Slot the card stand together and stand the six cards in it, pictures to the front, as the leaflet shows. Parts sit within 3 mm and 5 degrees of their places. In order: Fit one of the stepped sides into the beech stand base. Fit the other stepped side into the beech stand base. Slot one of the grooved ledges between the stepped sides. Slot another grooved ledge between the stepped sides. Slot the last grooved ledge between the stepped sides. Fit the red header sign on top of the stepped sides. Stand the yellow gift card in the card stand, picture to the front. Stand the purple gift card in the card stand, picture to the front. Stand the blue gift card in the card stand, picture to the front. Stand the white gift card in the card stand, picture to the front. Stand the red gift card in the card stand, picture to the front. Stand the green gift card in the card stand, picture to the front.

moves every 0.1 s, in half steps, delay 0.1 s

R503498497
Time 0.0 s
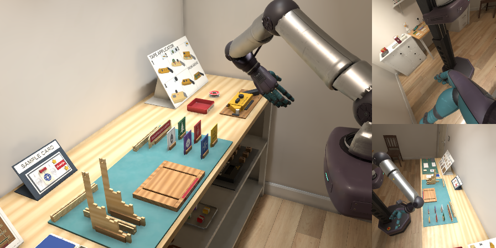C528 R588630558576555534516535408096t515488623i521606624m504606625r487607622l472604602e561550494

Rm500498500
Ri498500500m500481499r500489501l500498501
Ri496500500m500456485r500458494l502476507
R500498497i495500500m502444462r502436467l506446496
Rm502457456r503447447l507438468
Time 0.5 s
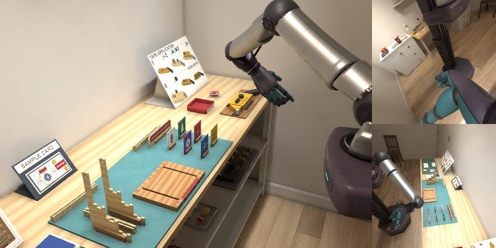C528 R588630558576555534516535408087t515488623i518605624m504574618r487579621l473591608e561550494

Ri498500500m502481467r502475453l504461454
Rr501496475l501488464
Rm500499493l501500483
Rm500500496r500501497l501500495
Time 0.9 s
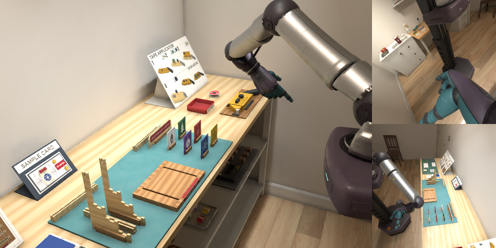C528 R588630558576555534516535408072t515488623i516605624m506544578r490540568l478539564e561551494

R500498497501500501500l501500496
R493498496506502503500l500500498
R477496492512504505500
R458492486520508511500
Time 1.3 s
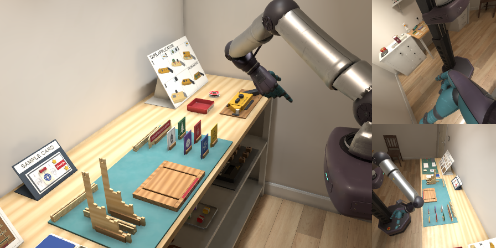C528 R587630558576555534515536408072t515488623i516605624m506544575r490541566l479539560e561550494

R437490480526514516500
R414486472533518523500
R391482465541524530500
R371476454547532535500
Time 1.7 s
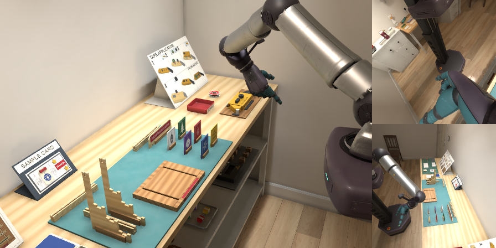C528 R577629556574556537505550414072t515488623i516605624m506544575r490541566l478539560e560546490

R350470441548540542500
R334464426549548548500
R321456408543556553500e501424422
R309446392539564558500e509422416
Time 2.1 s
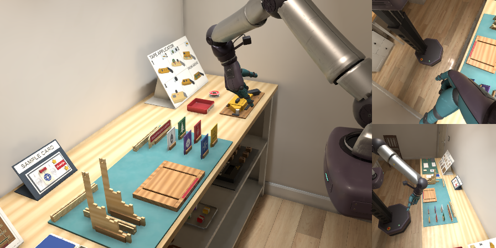C528 R552625547569562537475569432072t515488623i516605624m506544575r490541566l478539560e557536481

R301436373531570564500e518420413
R299426355522574567500e523422407
R301414341510578569500e530424405
R309402326499580569500e540430406
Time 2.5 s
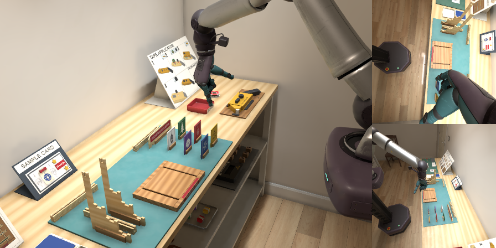C528 R520616526557578525431562462072t515488623i516605624m506544575r490541566l478539560e559523467

R322392319486580569500
R338384313477578566500
R358378312467574562500
R379376315458570557500
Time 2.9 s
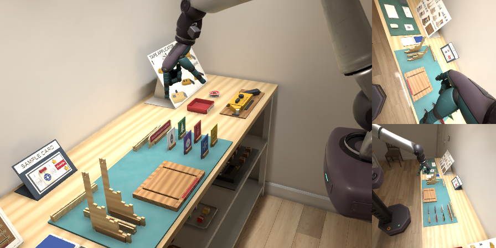C528 R490600497530595500405530496072t515488623i516605624m506544575r490541566l478539560e566513452

R401378324453564551500
R420384339451556544500
R439392354452548537500
R455402374455542532500
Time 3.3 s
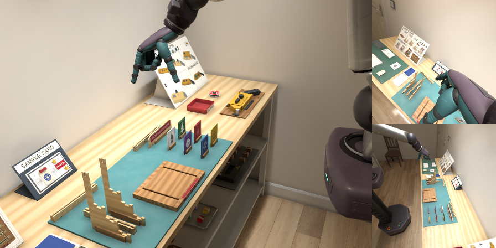C528 R473581468498596472404506526072t515488623i516605624m506544575r490541566l478539560e575506440

R469416392459534527500
R481430414464526521500
R489448438472518515500
R496466461481512509500
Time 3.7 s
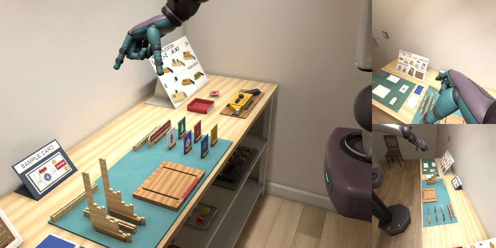C528 R466567450478586454410500543072t515488623i516605624m506544575r490541566l478539560e583503434

R499482480
hold
R503496497
hold
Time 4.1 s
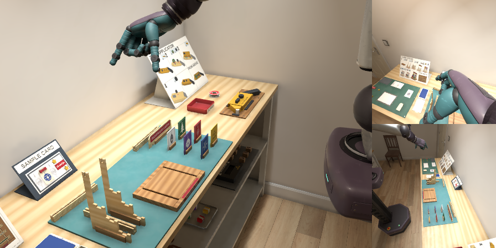C528 R465564446473582449412500547072t515488623i516605624m506544575r490541566l478539560e586502433

hold
hold
hold
hold
R506496503
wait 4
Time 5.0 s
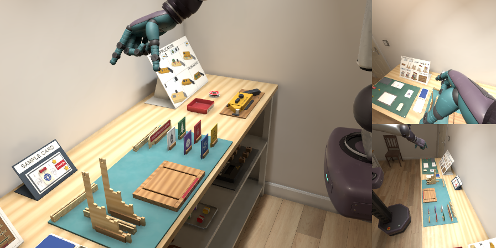C528 R466564447473582449412500547072t515488623i516605624m506544575r490541566l478539560e586502433

B502498500
B511491500
B523481500
B535472500
B542466500
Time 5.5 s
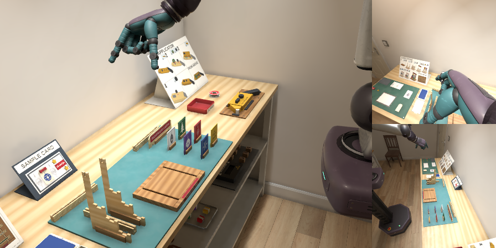C528 R464563450473582450411500547072t515488623i516605624m506544575r490541566l478539560e583502438

R497502506 B545464500
B543465500
B536471500
B525479500
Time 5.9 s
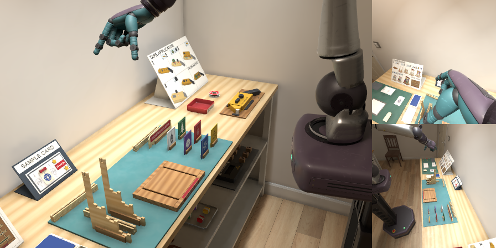C528 R450564471474582449412500547072t515488623i516605624m506544575r490541566l478539560e570502456

R508496494 B512490500
hold
hold
hold
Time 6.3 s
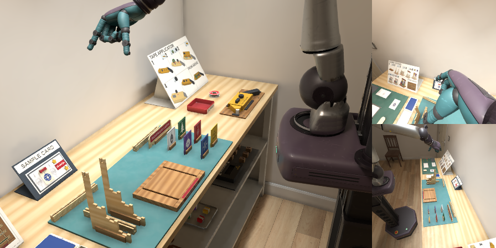C528 R445564478474582449411500546072t515488623i516605624m506544575r490541566l478539560e566502464

hold
hold
hold
hold
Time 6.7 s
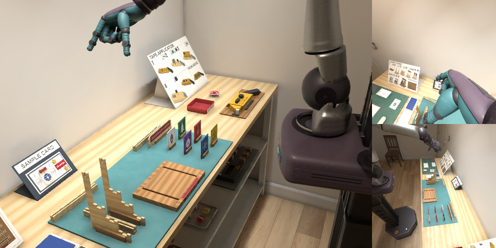C528 R445564477474582449411500547072t515488623i516605624m506544575r490541566l478539560e566502463

hold
hold
hold
hold
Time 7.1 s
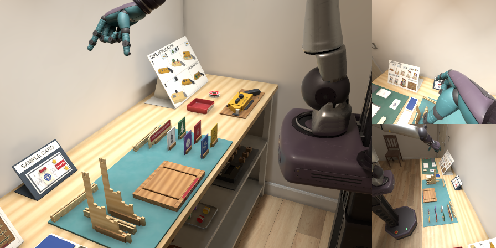C528 R445564477473582449411500547072t515488623i516605624m506544575r490541566l478539560e566502463

R504504501
R504510501e500514500
R503522500e500524500
R503532500e500536500
R503540500e500544500
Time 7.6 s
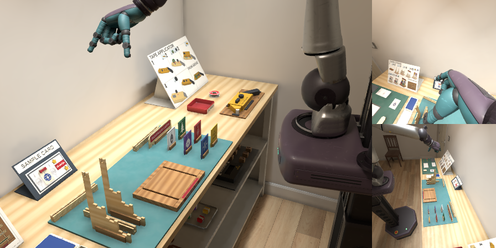C528 R445566477474582449411500547072t515488623i516605624m506544575r490541566l478539560e566503464

R504548501e500550500
R504558501e500554500
R504566501e497556500
R503564500e499556501
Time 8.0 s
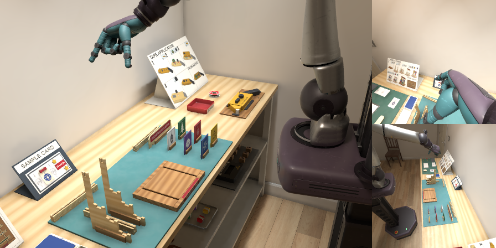C528 R445573477474582449411500547072t515488623i516605624m506544575r490541566l478539560e566511464

R503560500e499556501
R503554500e500556500
R504554501e500556500
R503552503e500556500
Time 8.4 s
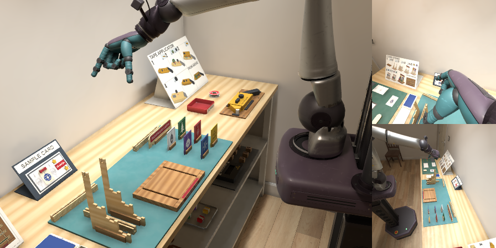C528 R445583477474582449411500546072t515488623i516605624m506544575r490541566l478539560e565520464

R501554501e500556500
R501554501e499556501
R503554500e500556500
R504552501e501556499
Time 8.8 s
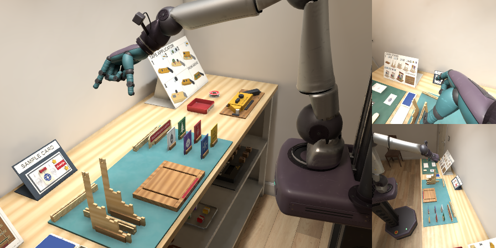C528 R445592477474582449411500547072t515488623i516605624m506544575r490541566l478539560e565529464

R504554501e500556500
R503554500e500556500
R503554500e500556500
R503554500e500556500
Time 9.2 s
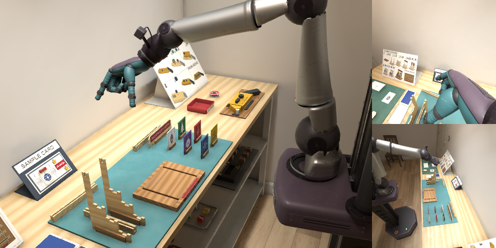C528 R445601477474582449411500547072t515488623i516605624m506544575r490541566l478539560e565537464

R504552501e500556500
R503554500e500556500
R501554501e500556500
R501554501e500556500
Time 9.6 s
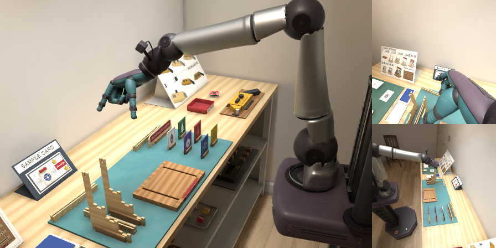C528 R445610477474582449411500547072t515488623i516605624m506544575r490541566l478539560e565546464

R503556500e500556500
R504554501e500556500
R504556501e500556500
R501552501e500556500
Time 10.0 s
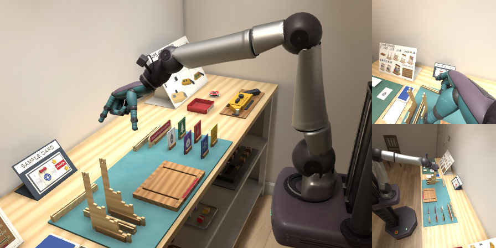C528 R445619477474582449411500547072t515488623i516605624m506544575r490541566l478539560e565555464

R503552500e500556500
R503552500e500556500
R503556500e500556500
R503554500e500556500
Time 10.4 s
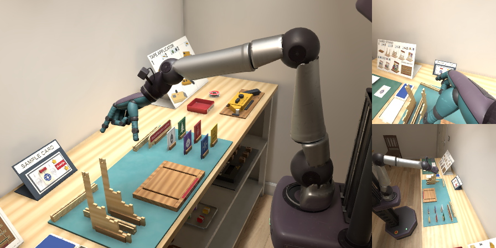C528 R445628477474582449411500547072t515488623i516605624m506544575r490541566l478539560e565564464

R501554501e500556500
R503554500e500556500
R504554501e500556500
R504556501e500556500
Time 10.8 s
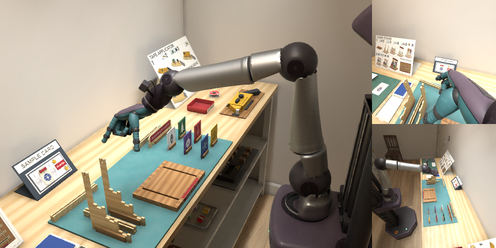C528 R445637477474582449411500547072t515488623i516605624m506544575r490541566l478539560e565573464

R501554501e500556500
R501550501e500556500
R501542501e501556499
R503532500e503546497
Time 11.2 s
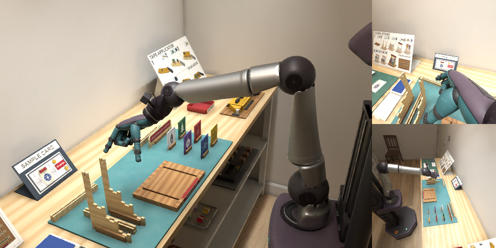C528 R445645477474582449411500547072t515488623i516605624m506544575r490541566l478539560e565582464

R503522500e501532499
Re500518500
hold
hold
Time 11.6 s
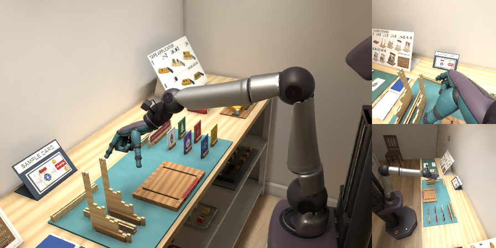C528 R445650477473582449412500547072t515488623i516605624m506544575r490541566l478539560e566588463

hold
R496514496t500503501i500497501
R490530491t500505502i500495502m500500499
R482546484503500500500t500517504i500484504m500500497r500500498l501500498
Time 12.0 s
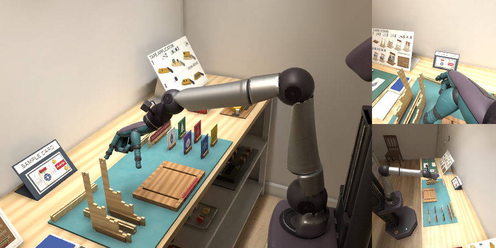C528 R445651477473582449411500547070t515489623i516604624m506544575r490541566l478539560e565588464

R478554482t500507501i500495501m500499500r500499500l501500500
R480550484503500500500i500499500
R482542487i499505498r500500501l500500501
R490528491t500500499
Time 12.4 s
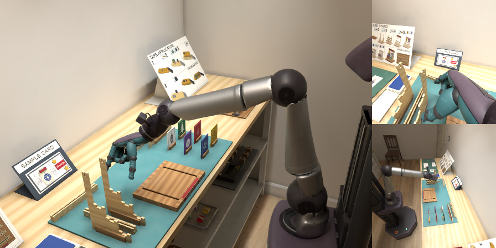C528 R441659474474583450411500546055t515498625i516593627m506543574r490540566l479539559e561589465

Rm500501500
R499506499i500504498
Ri500505498
Rt500509501i500498500m500500499r500500499l500500499
